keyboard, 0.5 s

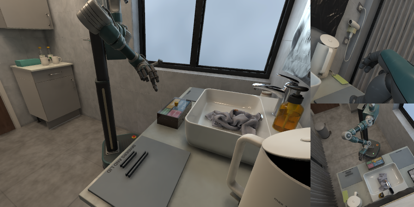R 2 198 635, 35 63 -69, -4 -72 -69, 60, tips 15 9 124, 24 84 126, 6 84 126, -10 40 66, -21 39 60. Base. Camera 426, 0 42 91, 100 0 0

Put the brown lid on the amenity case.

esc
